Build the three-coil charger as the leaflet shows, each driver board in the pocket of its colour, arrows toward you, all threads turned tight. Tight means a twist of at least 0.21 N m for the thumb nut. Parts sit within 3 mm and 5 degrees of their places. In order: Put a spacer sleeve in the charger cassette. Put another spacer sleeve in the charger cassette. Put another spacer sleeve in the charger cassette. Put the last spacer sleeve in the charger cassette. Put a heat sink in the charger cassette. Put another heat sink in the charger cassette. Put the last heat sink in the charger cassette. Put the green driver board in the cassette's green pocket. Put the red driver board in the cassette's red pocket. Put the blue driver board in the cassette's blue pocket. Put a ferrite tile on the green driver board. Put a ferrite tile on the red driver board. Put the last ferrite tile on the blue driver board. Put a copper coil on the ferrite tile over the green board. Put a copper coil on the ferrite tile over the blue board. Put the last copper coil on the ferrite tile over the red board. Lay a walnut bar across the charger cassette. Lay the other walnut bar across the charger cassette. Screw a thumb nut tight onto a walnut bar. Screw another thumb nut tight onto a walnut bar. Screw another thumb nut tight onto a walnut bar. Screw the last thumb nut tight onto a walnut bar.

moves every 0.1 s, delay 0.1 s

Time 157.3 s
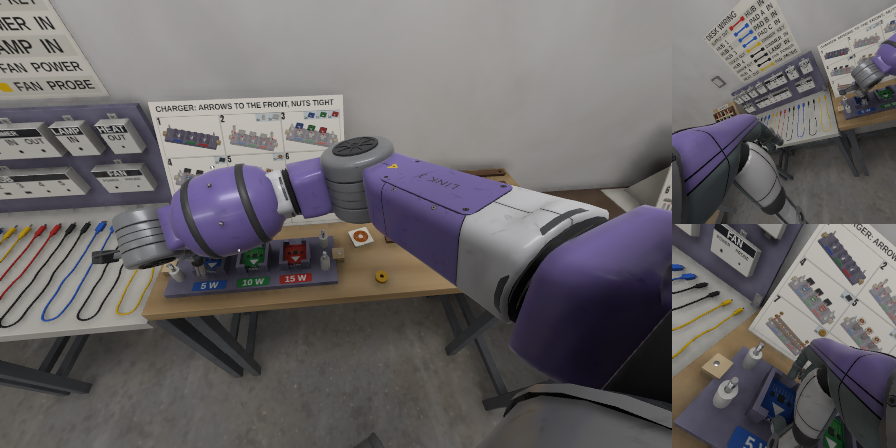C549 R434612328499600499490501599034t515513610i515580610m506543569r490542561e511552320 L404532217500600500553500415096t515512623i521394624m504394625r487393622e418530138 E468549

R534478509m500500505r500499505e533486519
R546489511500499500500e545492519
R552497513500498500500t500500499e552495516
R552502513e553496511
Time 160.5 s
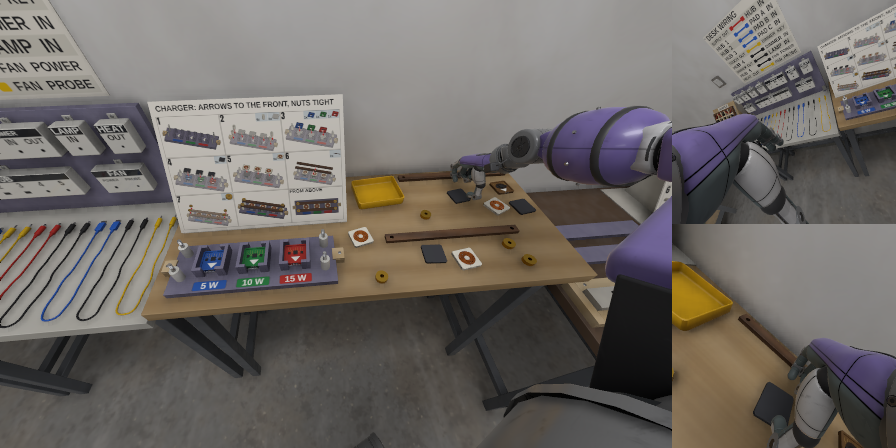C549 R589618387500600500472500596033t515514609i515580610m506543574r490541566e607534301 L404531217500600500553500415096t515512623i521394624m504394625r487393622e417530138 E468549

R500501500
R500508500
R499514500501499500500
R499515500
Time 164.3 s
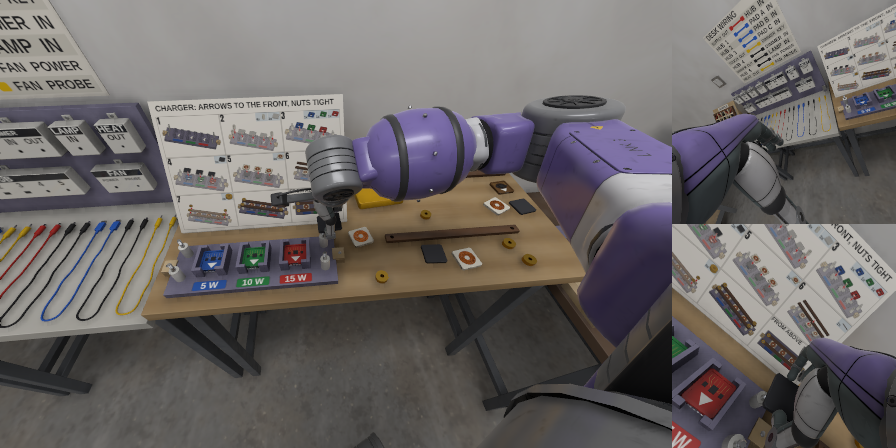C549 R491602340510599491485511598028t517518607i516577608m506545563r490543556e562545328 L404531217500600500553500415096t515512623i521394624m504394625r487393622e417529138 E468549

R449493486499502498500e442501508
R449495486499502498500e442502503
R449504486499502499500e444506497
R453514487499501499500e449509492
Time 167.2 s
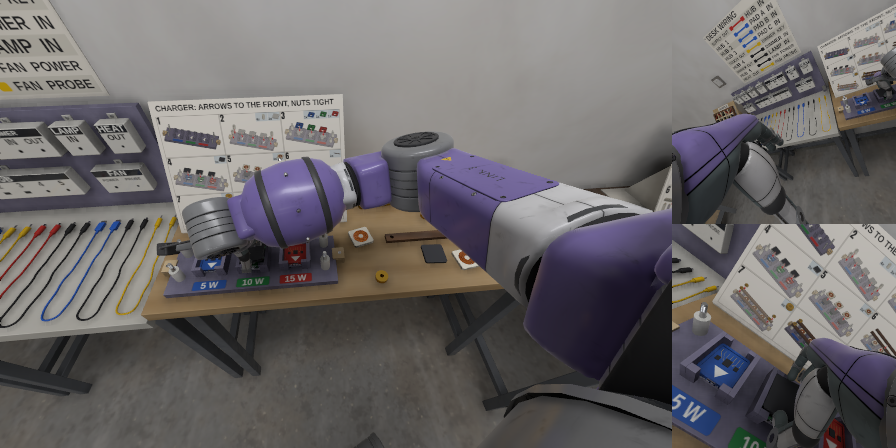C549 R455616330500600498490502599028t516518608i516577608m506545563r490543556e530556325 L404531217500600500553500415096t515512623i521394624m504394625r487393622e417529138 E468549

R501506500
R502506500501500501500e501500500
R501504500
hold
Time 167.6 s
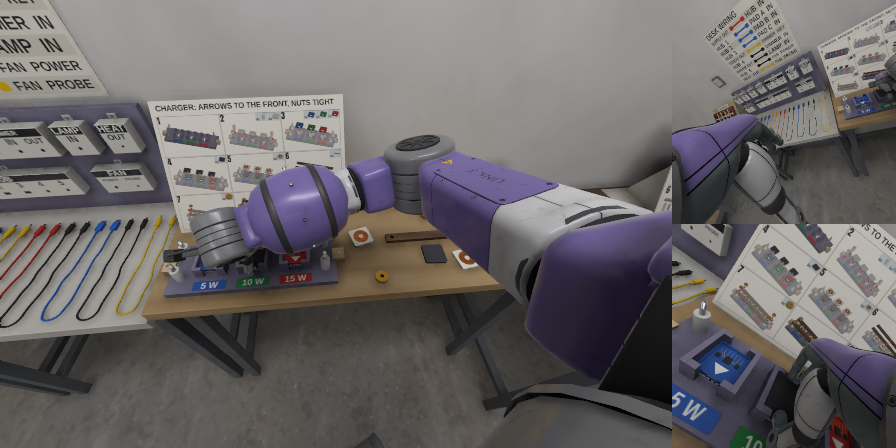C549 R455618330498600500490500599028t516518607i516577608m506545563r490543556e531557325 L404531217500600500553500415096t515512623i521394624m504394625r487393622e417529138 E468549

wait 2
Rt500507497i501492498
R500501500t500501500i500499500
Rt500499500i500501500
Rt500498500i500502500
Rt499498501i499503502
Rt499497502i499503503
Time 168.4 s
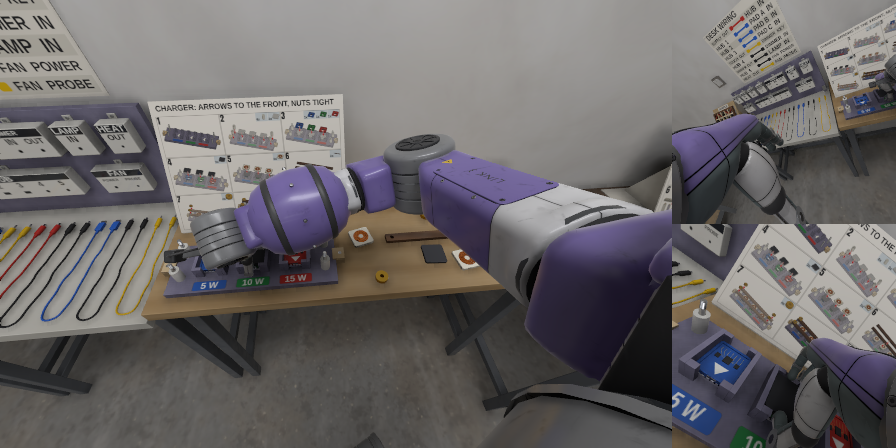C549 R455618330498600500490500599031t516516608i516579608m506545563r490543556e531557325 L404531217500600500553500415096t515512623i521394624m504394625r487393622e417529138 E468549

Rt499497502m500499503r500499502
Rm500500506r500499505
Rm500500506r500499505e503512495
Rm500500506r500499506e506525490
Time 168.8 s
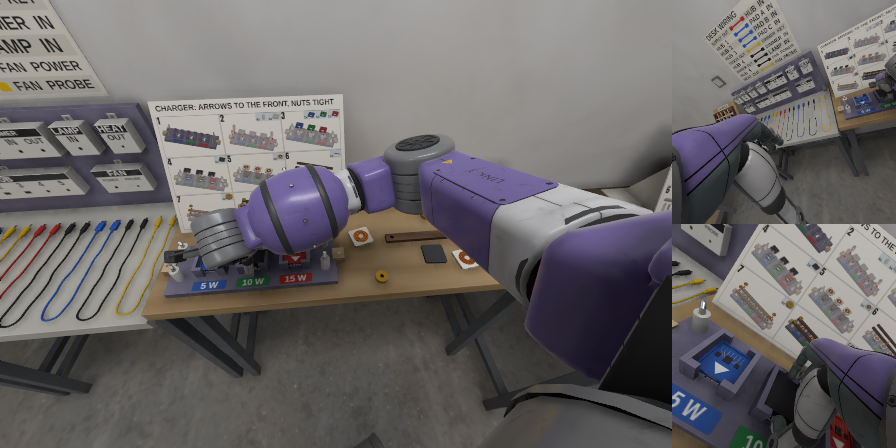C549 R455618330498600499490500599034t515514609i515581611m506544568r490542560e532559324 L404531217500600500553500415096t515512623i521394624m504394625r487393622e417530138 E468549

Ri500499500m500499505r500499505e506530487
Rr500499504e505531485
Rm500500502e503529483
R500500500e502528482
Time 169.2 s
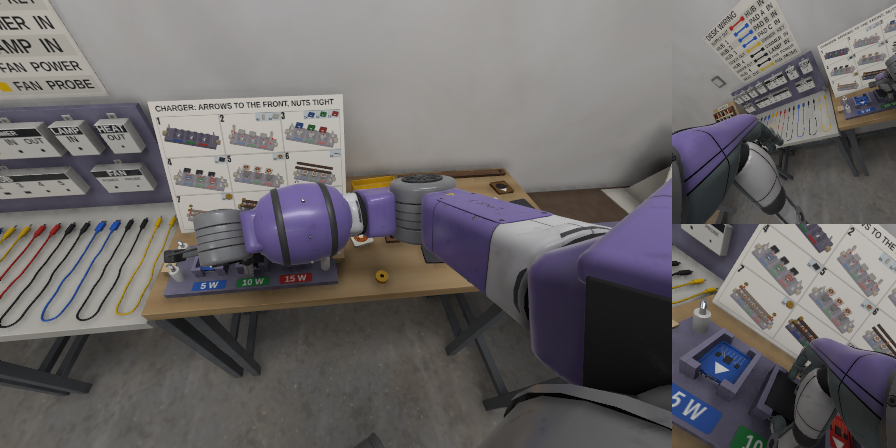C549 R455618330498600499490501599033t515513609i515580611m506543573r490540566e534572318 L404531217500600500553500415096t515512623i521394624m504394625r487393622e417529138 E468549

Re500526481
hold
hold
hold
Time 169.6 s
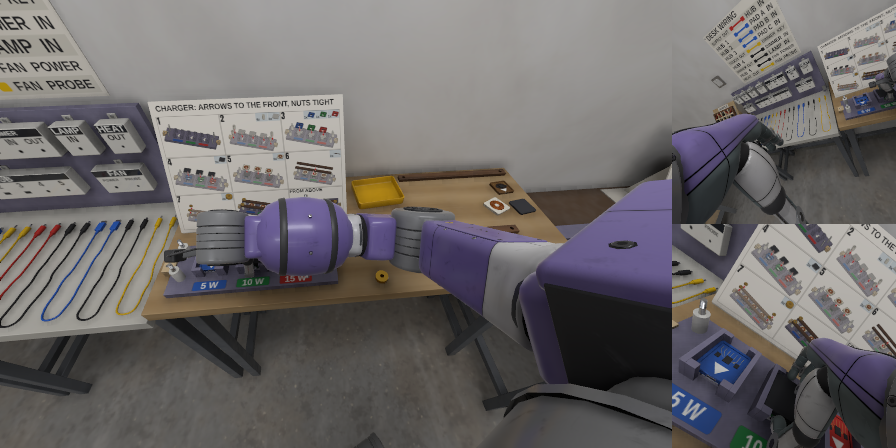C549 R455618330498600499490500599034t515513609i515580611m506544574r490540566e534579313 L404531217500600500553500415096t515512623i521394624m504394625r487393622e417530138 E468549

R501490500
R504479501
R516473503
R531473506500499500500
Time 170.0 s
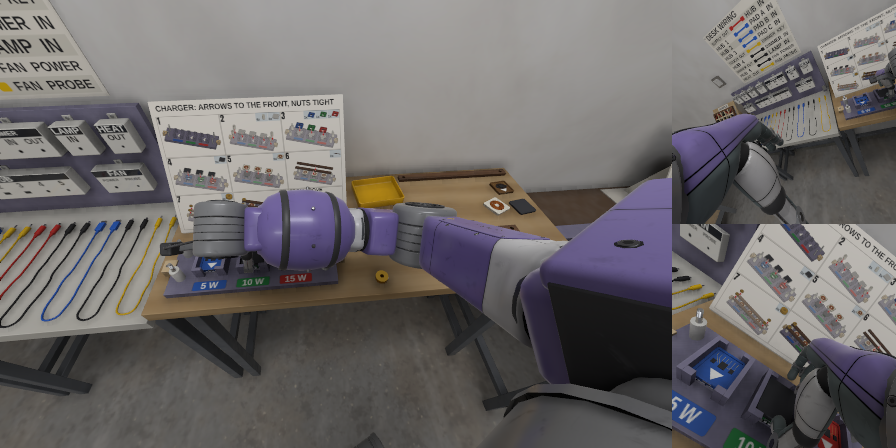C549 R458610331498600500490500599034t515513609i515580611m506544574r490540566e536576315 L404531217500600500553500415096t515512623i521394624m504394625r487393622e418529138 E468549

R543483508500498499500
R549494509
R552500509499499500500
R551503509499498500500
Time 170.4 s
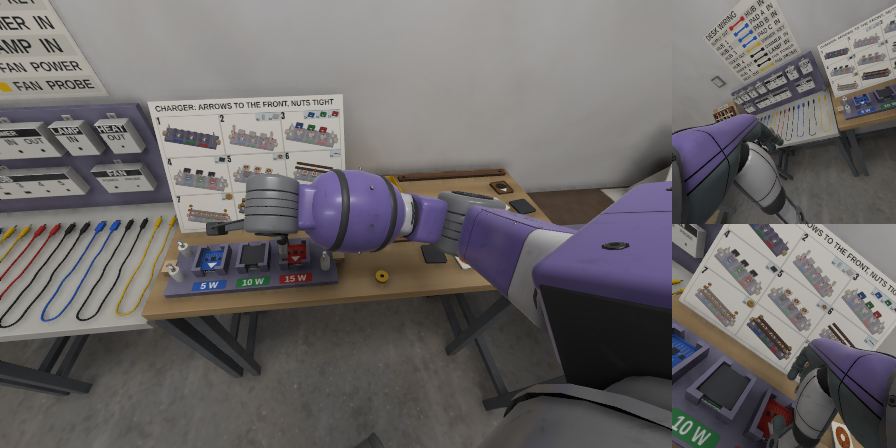C549 R479606334498600499488500599034t515513609i515580611m506544574r490540566e557574316 L404531217500600500553500415096t515512623i521394624m504394625r487393622e417530138 E468549

R552504510e558482494
R552504510500499499500e557476491
R553505509500499499500e557472487
R551505509500499500500e553467484
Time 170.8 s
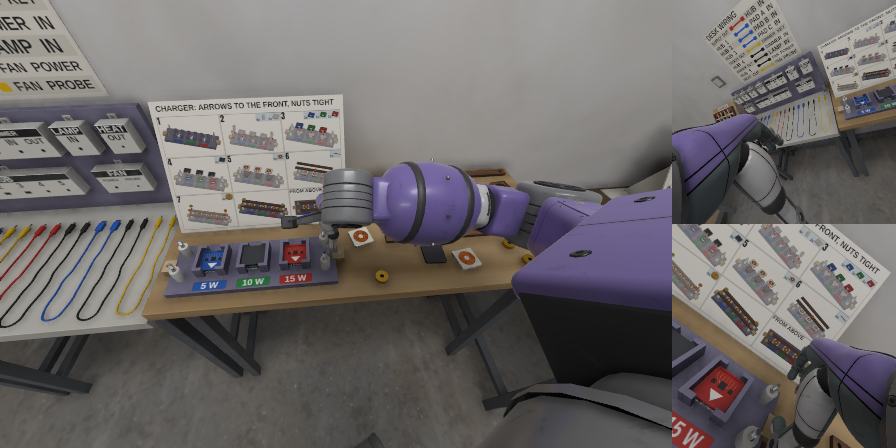C549 R502608339499600499485500599034t515513609i515580611m506544574r490540566e582564312 L404531217500600500553500415096t515512623i521394624m504394625r487393622e417530138 E468549

R552504510500499500500
R551503510500498500500
R552504510
R553505510500499500500
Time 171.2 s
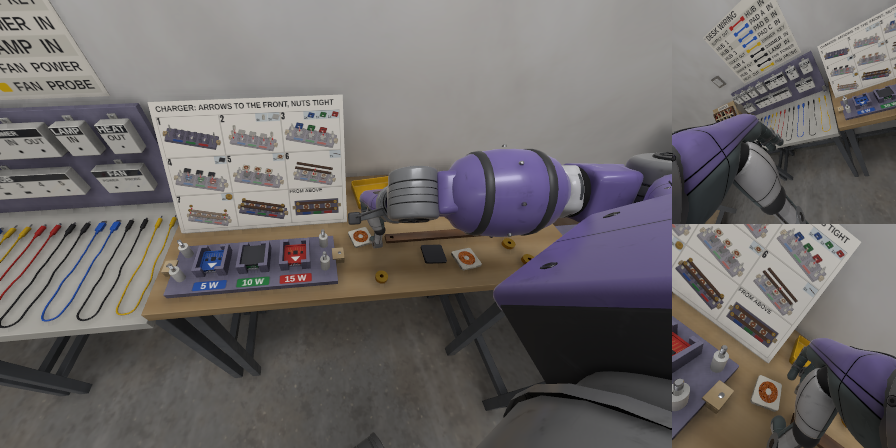C549 R525610343499600499483500599034t515513609i515580611m506544574r490540566e603544303 L404531217500600500553500415096t515512623i521394624m504394625r487393622e417530138 E468549

R551504511500499500500
R552504512500499499500
R551504512500499500500
R551504513500498500500
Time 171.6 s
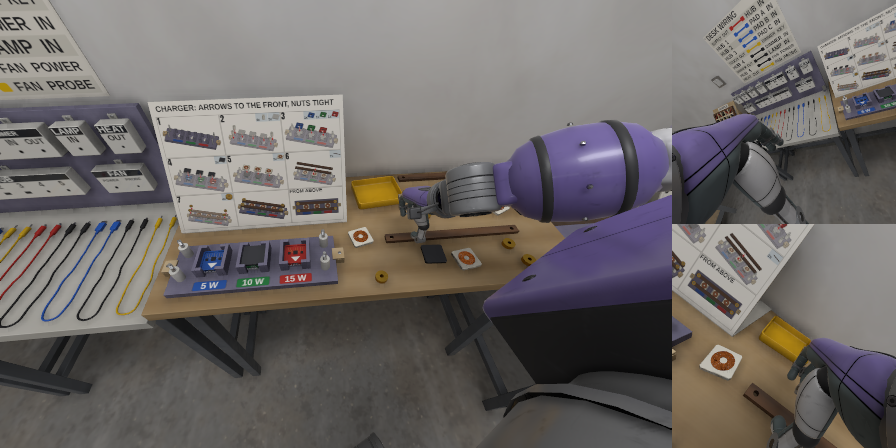C549 R548612348499600500481500598034t515513609i515580611m506544574r490540566e610522296 L404531217500600500553500415096t515512623i521394624m504394625r487393622e417530138 E468549

R551504513
R551504514500499500500e503480488
R550504514500499500500
R551504515500498500500
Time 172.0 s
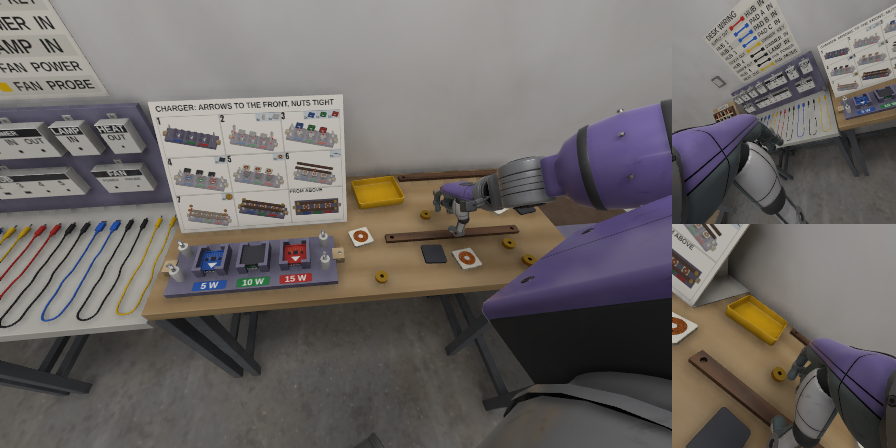C549 R570613354499600500479500598034t515513609i515580611m506544574r490540566e611512291 L404531217500600500553500415096t515512623i521394624m504394625r487393622e417529138 E468549

R551504516
R550505517500499499500
R548504517
R548504517501499500500
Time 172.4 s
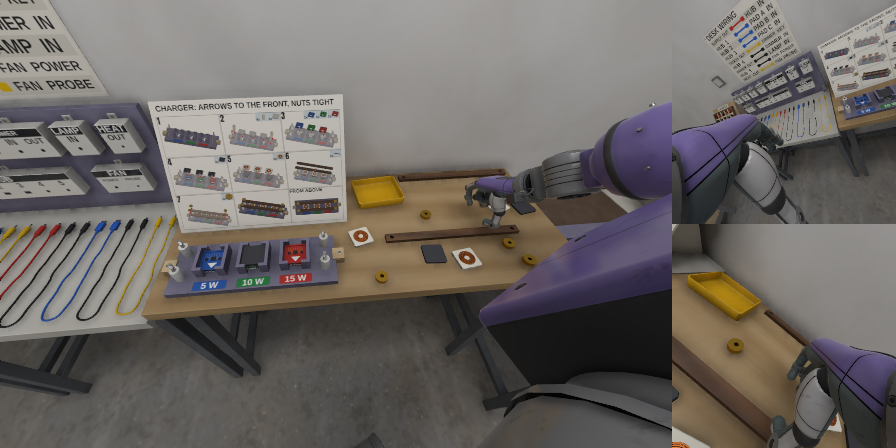C549 R593615362500600499477501597034t515513609i515580611m506544574r490540566e610510292 L404531217500600500553500415096t515512623i521394624m504394625r487393622e417530138 E468549

R548504518501498500500
R549505520
R549505522500499500500
R546504521500499500500
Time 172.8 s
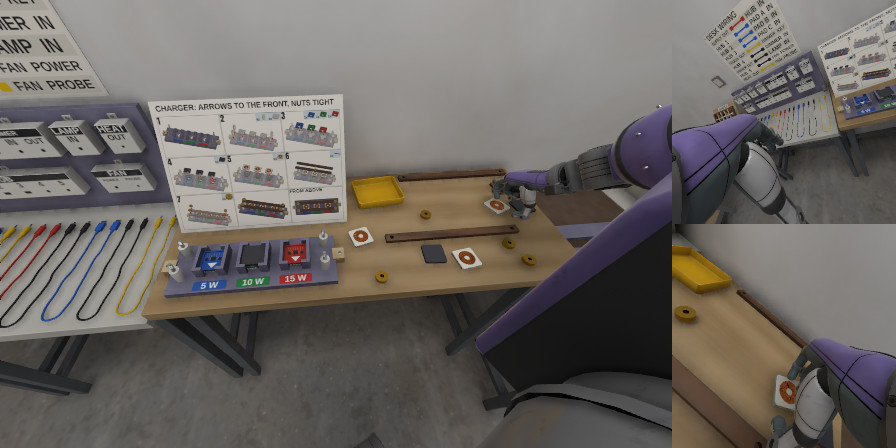C549 R614617370499600500475500597034t515513609i515580611m506544574r490540566e607517298 L404531217500600500553500415096t515512623i521394624m504394625r487393622e417530138 E468549

R541503519501499499500
R532502515501499499500
R523502509
R511501503500501499500
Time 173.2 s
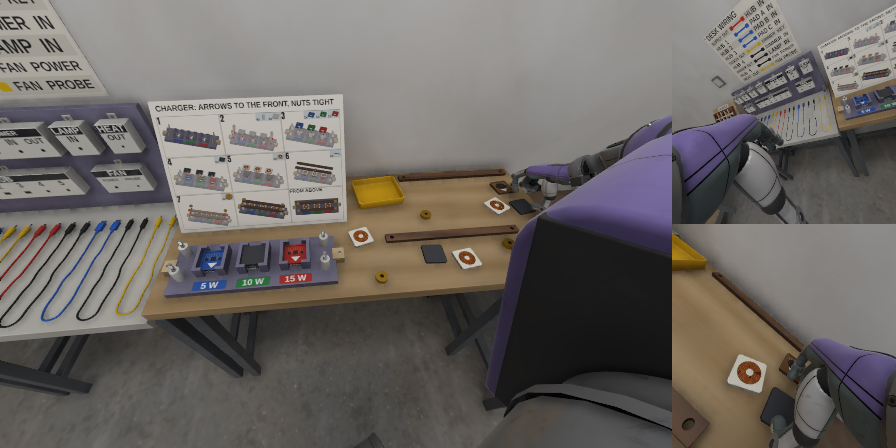C549 R629618376499600499473500596034t515513609i515580611m506544574r490540566e608533299 L404531217500600500553500415096t515512623i521394624m504394625r487393622e417530138 E468549

hold
hold
R500500500
hold
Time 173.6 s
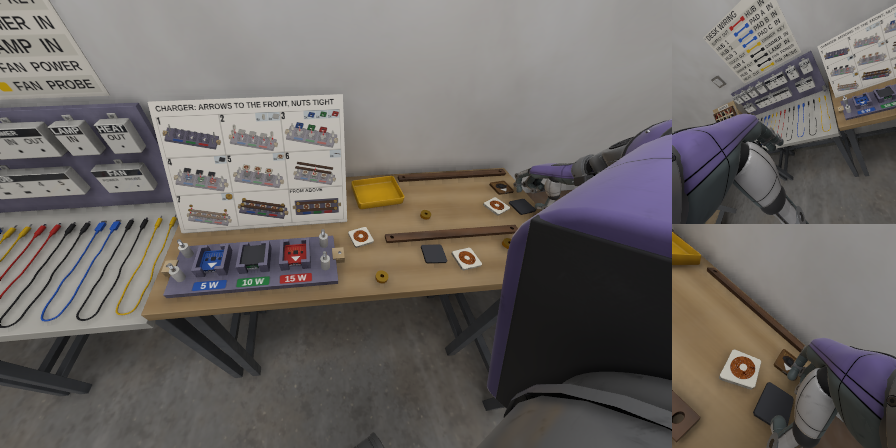C549 R629618377500600500474500596034t515513609i515580611m506544574r490540566e608533299 L404531217500600500553500415096t515512623i521394624m504394625r487393622e417529138 E468549

R500503500
R499511501
R499516501501499500500
R500515501
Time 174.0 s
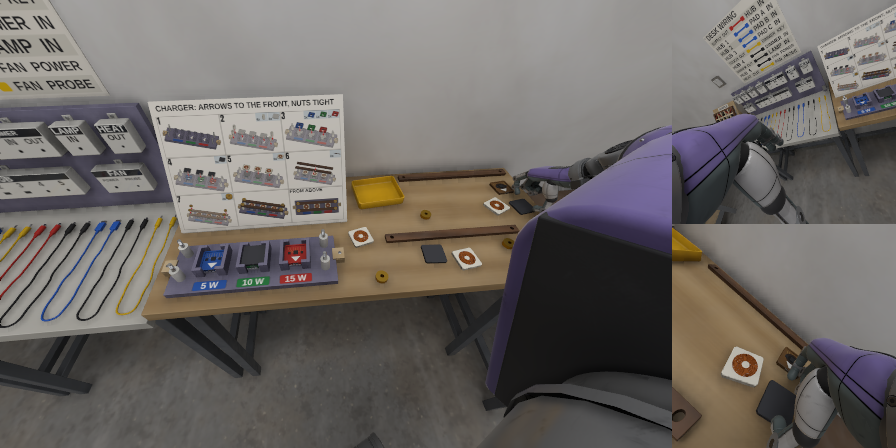C549 R629622377500600500473500596034t515513609i515580611m506544574r490540566e609539297 L404531217500600500553500415096t515512623i521394624m504394625r487393622e417529138 E468549

R500511500t501504497i501496497
R500507500
R500504500t501505498i501496498
R500502500i500497499
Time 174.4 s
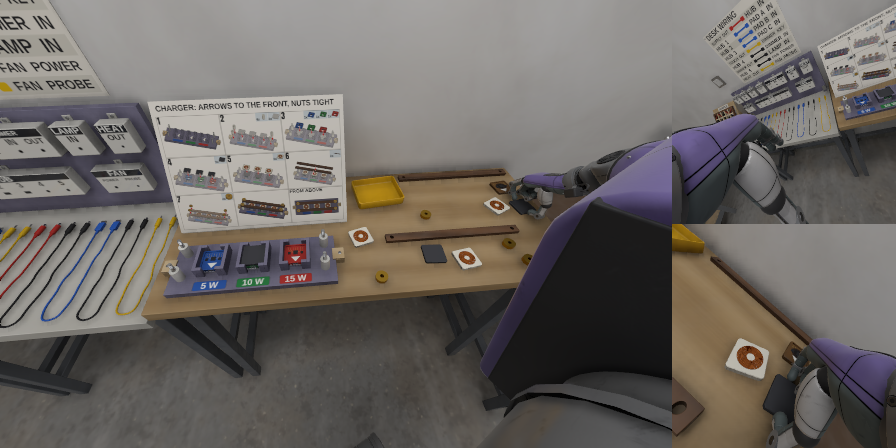C549 R629625377500600501473500596028t516517607i516577608m506544574r490540566e608544297 L404531217500600500553500415096t515512623i521394624m504394625r487393622e417529138 E468549

R500502500i500496499
Rt500504499i500495498m500500498r500500498
Rm500500497r500500497
Rt500505499i501495499m500500497
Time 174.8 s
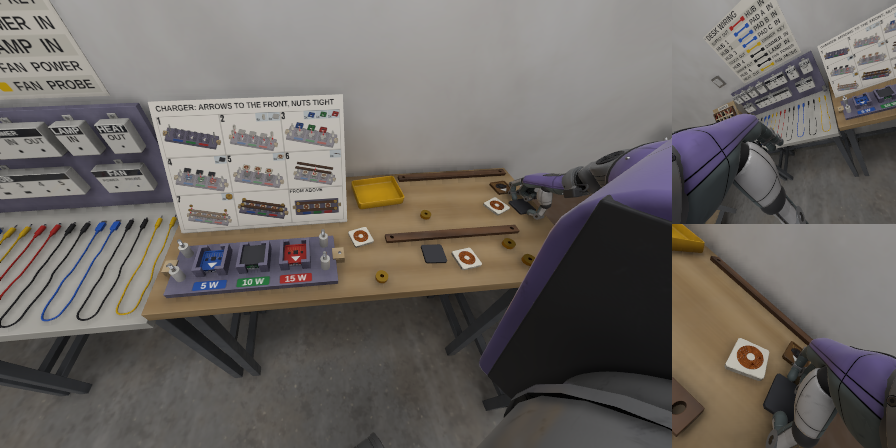C549 R629626377500600500473500596028t516517607i516577608m506544572r490540564e608544297 L404531217500600500553500415096t515512623i521394624m504394625r487393622e417530138 E468549

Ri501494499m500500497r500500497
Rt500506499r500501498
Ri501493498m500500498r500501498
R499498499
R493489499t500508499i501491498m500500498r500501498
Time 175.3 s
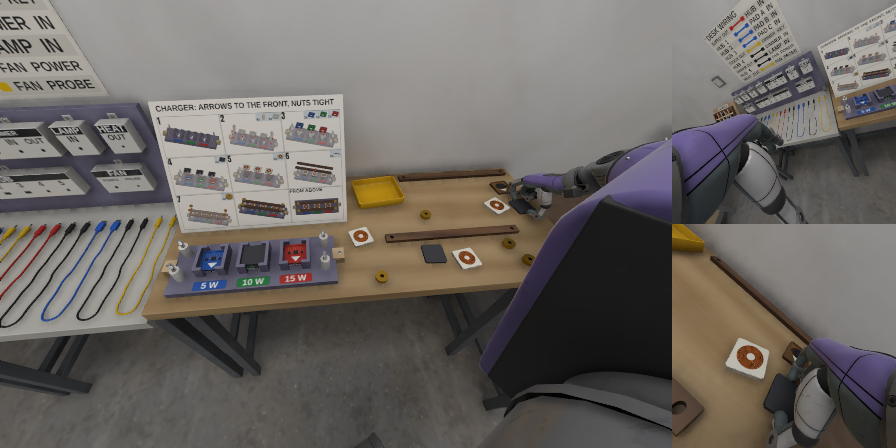C549 R629625377500600500473500596028t516517607i516577608m506544568r490541561e608543297 L404531217500600500553500415096t515512623i521394624m504394625r487393622e417529138 E468549

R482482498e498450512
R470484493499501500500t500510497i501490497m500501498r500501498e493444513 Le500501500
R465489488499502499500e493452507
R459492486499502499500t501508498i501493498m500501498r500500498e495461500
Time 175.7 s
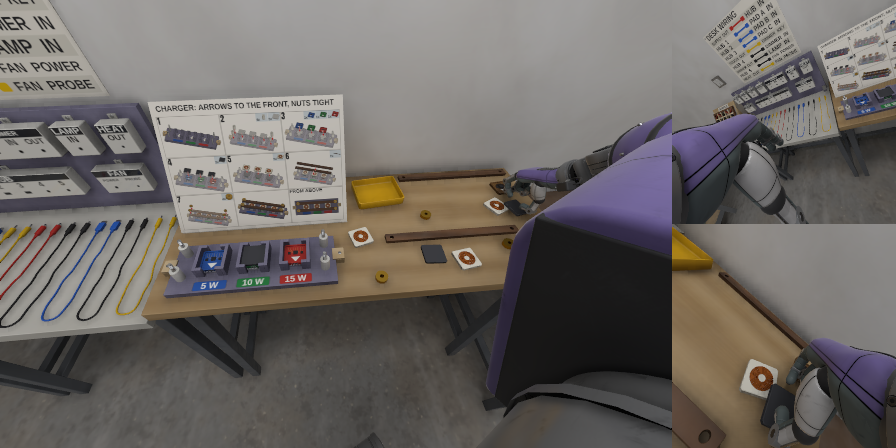C549 R618619374501600500474500596015t516526605i518567605m506545566r490543559e607522300 L404531217500600500553500415096t515512623i521394624m504394625r487393622e417530138 E468549

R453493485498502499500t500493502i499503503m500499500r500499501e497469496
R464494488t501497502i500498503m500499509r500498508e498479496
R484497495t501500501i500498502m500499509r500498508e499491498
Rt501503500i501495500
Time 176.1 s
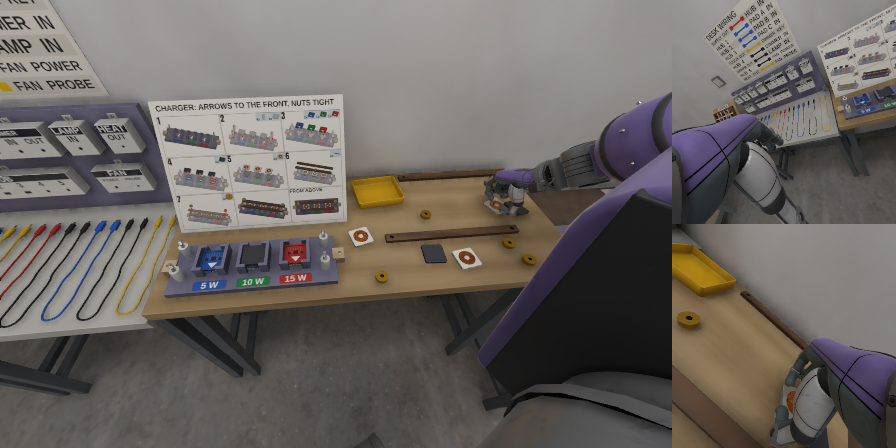C549 R604617370503600499476502597015t517525607i518565608m506543573r490540565e606513299 L404531217500600500553500415096t515512623i521394624m504394625r487393622e417530139 E468549

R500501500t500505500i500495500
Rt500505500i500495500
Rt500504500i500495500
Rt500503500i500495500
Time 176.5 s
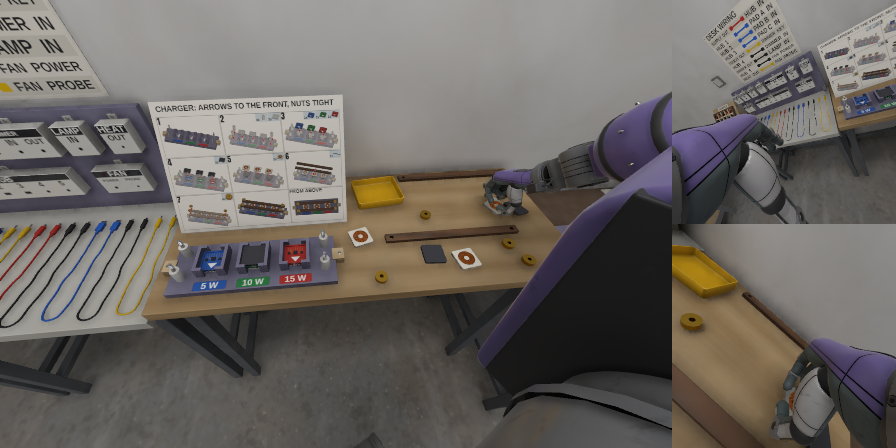C549 R603617369502600498475502597006t517530606i518559608m506543574r490540566e606513299 L404532217500600500553500415096t515512623i521394624m504394625r487393622e417530138 E468549

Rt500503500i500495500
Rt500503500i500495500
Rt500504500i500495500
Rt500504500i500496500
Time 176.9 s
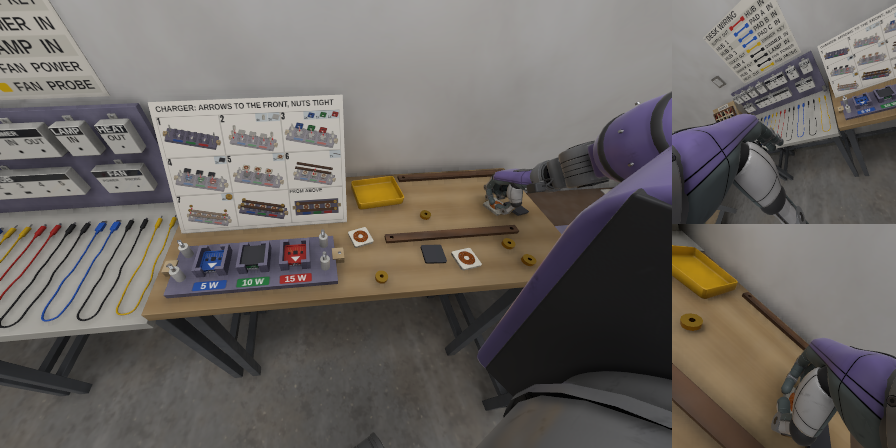C549 R603617369502600498475502597000t517534607i519554608m506543574r490540566e606513299 L404531217500600500553500415096t515512623i521394624m504394625r487393622e417530138 E468549

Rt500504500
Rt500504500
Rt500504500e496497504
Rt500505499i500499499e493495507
